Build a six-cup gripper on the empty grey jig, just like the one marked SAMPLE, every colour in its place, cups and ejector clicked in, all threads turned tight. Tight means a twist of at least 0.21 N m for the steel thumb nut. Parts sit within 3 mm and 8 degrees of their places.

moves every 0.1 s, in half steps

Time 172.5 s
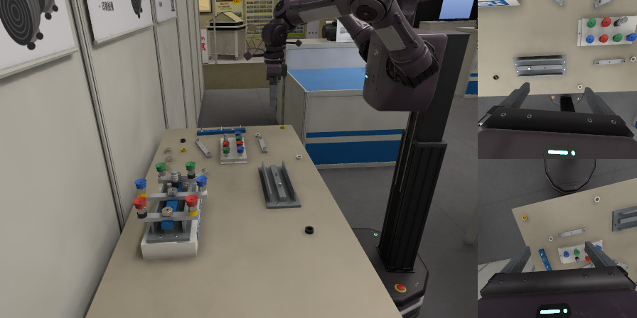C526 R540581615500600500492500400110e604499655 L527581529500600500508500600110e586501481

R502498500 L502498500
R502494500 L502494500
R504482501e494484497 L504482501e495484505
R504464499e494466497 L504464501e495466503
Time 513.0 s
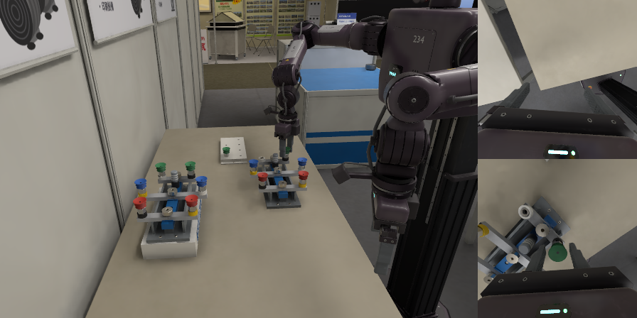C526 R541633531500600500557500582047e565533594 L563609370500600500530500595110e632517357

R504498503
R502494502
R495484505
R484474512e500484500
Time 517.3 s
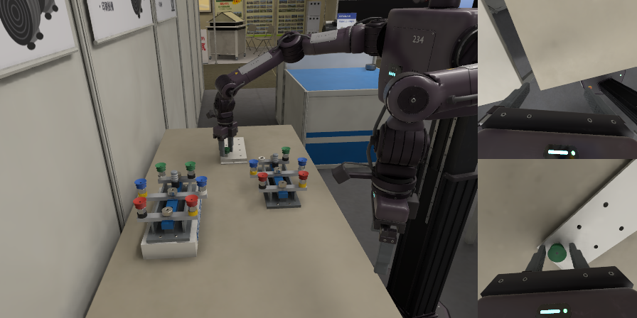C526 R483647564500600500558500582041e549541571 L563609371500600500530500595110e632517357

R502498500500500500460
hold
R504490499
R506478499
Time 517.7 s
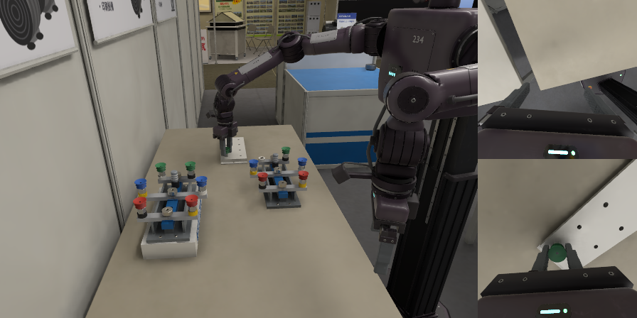C526 R483646564500600500558500582032e549540571 L563609371500600500530500595110e632517357

R511458494
R523440483
R540434466
R558438448
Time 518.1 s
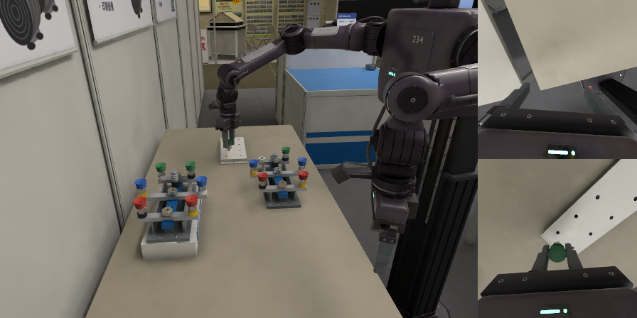C526 R487635559499600500558500582032e553533579 L563609371500600500530500595110e632517357

R570448436e521468532
R578458429
R578466427
R578468429
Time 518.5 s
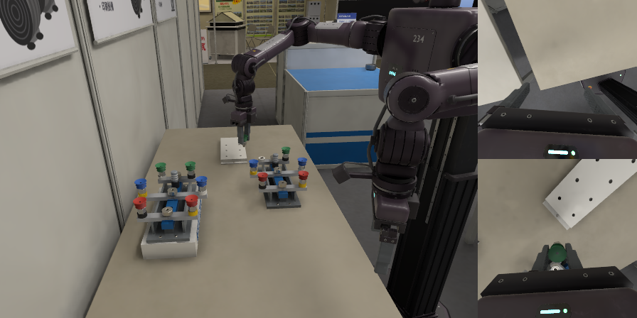C526 R503625544499600500558500582032e558528587 L563609371500600500530500595110e632516357

R570472436
R561480447
R547492459
R531502472
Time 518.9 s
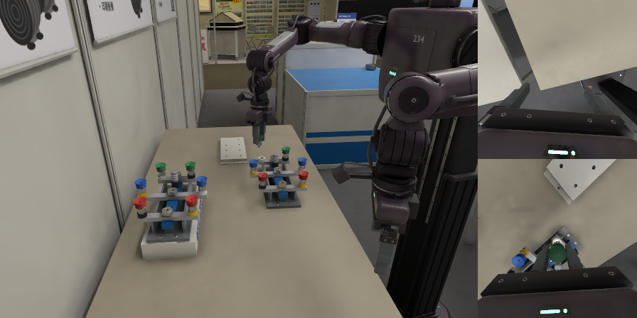C526 R516621532499600500558500582032e558527587 L563609371500600500530500595110e632516357

R518506487
hold
hold
hold
R502498500
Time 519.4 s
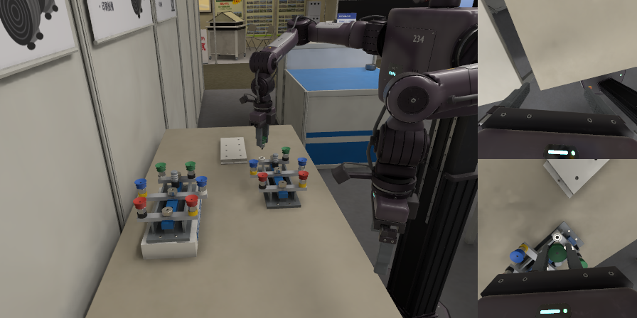C526 R518622530500600500558500582032e558528587 L563609371500600500530500595110e632516357

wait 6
R502500502
hold
R502500502
hold
hold
R502510502
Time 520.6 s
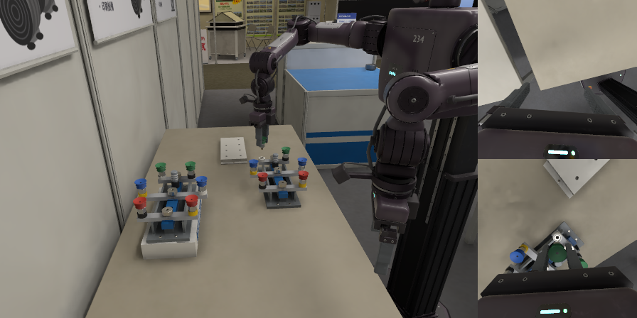C526 R518622530500600500558500582032e558528587 L563609371500600500530500595110e632516357

R502522502
R500532502
R500536502e492508487
R502530502
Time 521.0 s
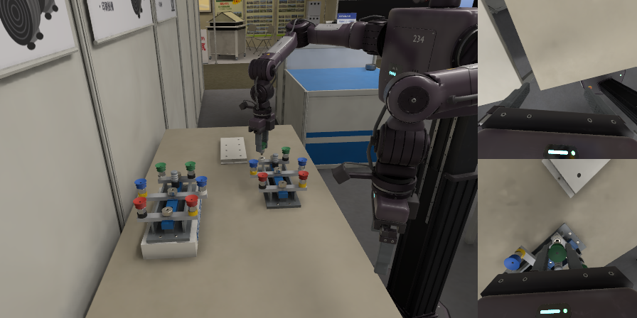C526 R518629530500600500558500582032e557530586 L563609371500600500530500595110e632517357

R502518502
R504512501
R502510500
R502506502
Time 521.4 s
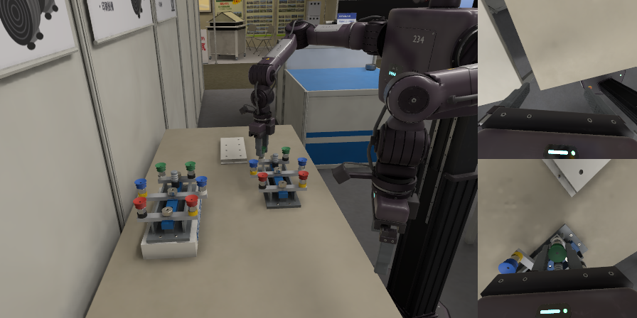C526 R518632530500600500558500582032e557531585 L563609371500600500530500595110e632517357

R502502502
hold
hold
R502502500
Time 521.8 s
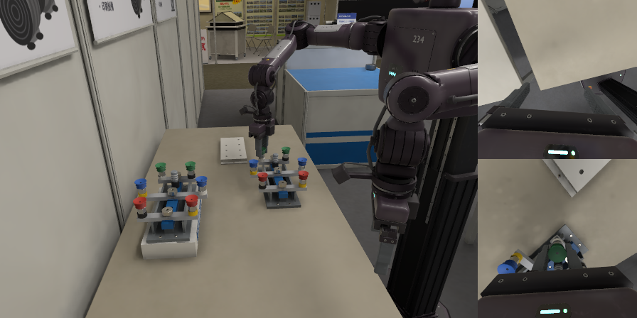C526 R518633530500600500558500582032e557531585 L563609371500600500530500595110e632517357

R502508500
R502512502
R502514502
R502518502
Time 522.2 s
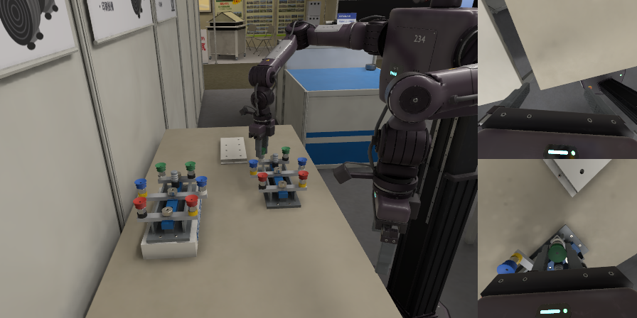C526 R518633530500600500558500582032e556532585 L563609370500600500530500595110e631516357

R502522502
hold
R504518503
R504512503
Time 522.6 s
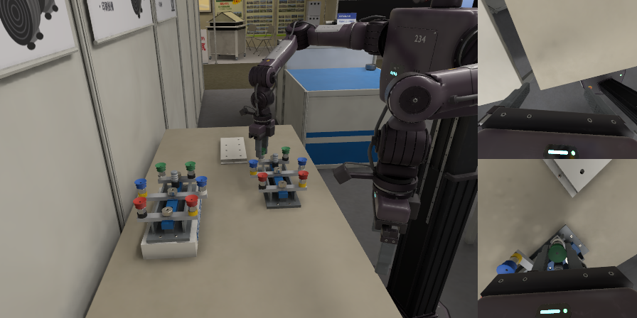C526 R518633530499600500558500582032e556532584 L563609370500600500530500595110e631516357

R504504503
R504498503
R504494503
hold
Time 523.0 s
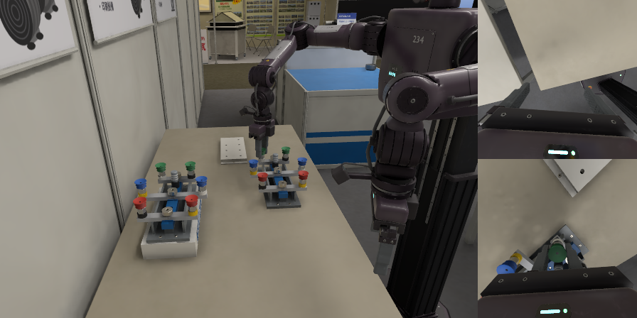C526 R518633530499600500557500582032e557532585 L563609370500600500530500595110e632517357

hold
R502496500500500498513
R502498500
hold
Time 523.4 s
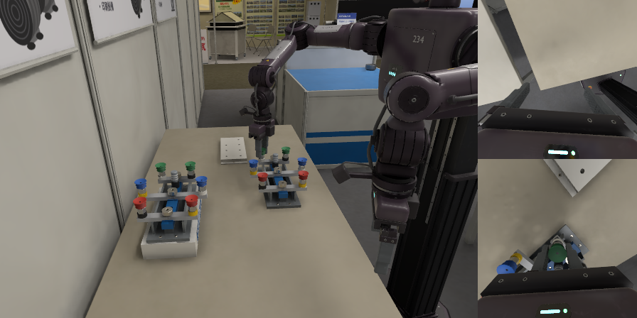C526 R518633530500600500557500582040e557532585 L563609371500600500530500595110e632517357

hold
hold
hold
R502498502
R502494502
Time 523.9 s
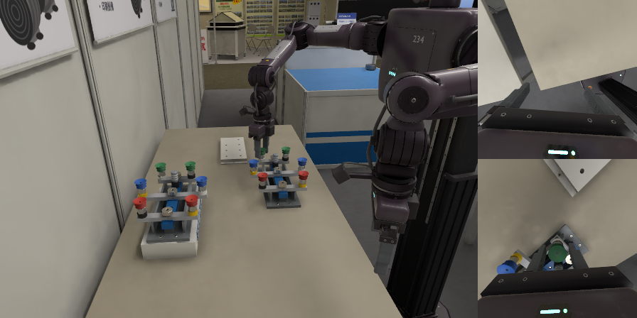C526 R518633530500600500558500582045e556532585 L563609371500600500530500595110e632517357

R502482502
R503466505
R502442514
R501424531e521466523
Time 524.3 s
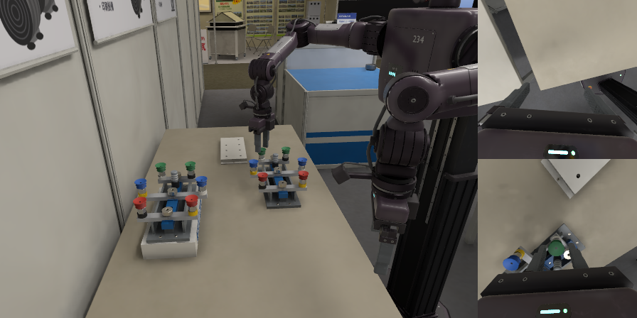C526 R518626532500600500558500582045e558529587 L563609370500600500530500595110e632517357

R502416555e532454531
R502418577e543458539
R501426589e550468542
R500436593e549484538
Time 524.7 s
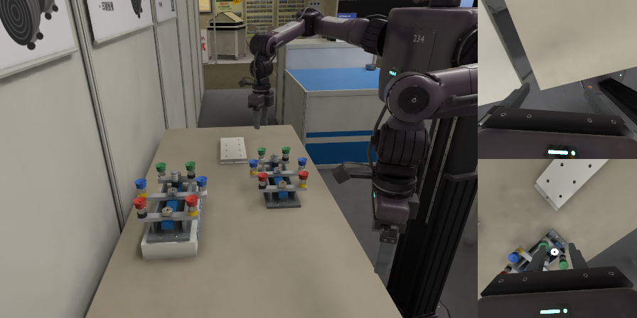C526 R518608547500600500557500582045e569520597 L563609371500600500530500595110e632516357

R501446585e542494531
R501458573e532486519
R500478553e519484509
R501492533e508492503
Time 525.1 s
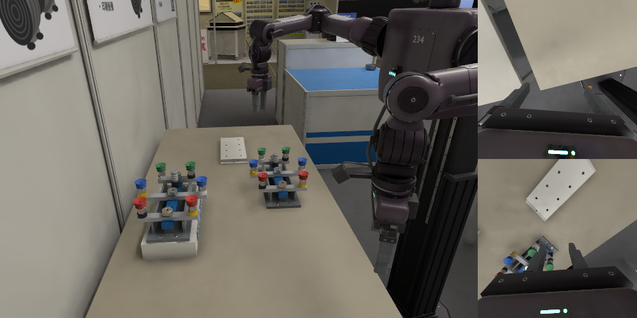C526 R517599563500600499557500582045e578519603 L563609371500600500530500595110e632517357

R502498516
hold
R502500500
hold
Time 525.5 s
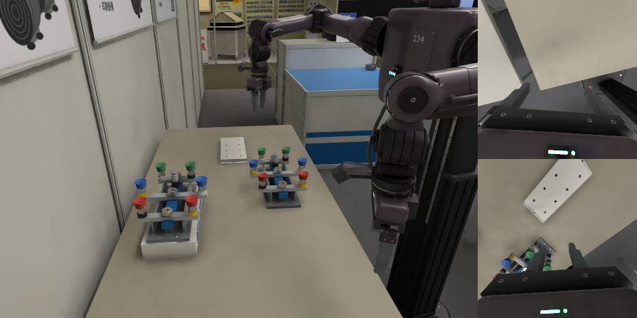C526 R517599565500600500558500582045e578519603 L563609371500600500530500595110e631516357

hold
hold
hold
hold
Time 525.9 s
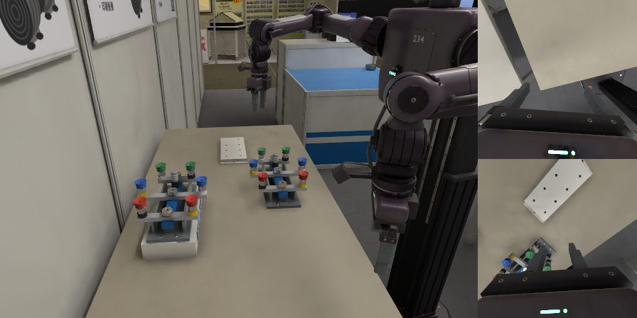C526 R517599565500600500557500582045e578518603 L563609371500600500530500595110e631516357

hold
hold
hold
hold
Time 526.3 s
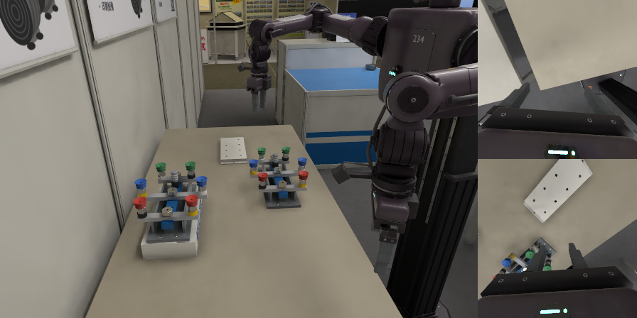C526 R517599565500600500557500582045e578518603 L563609371500600500530500595110e631516357

done
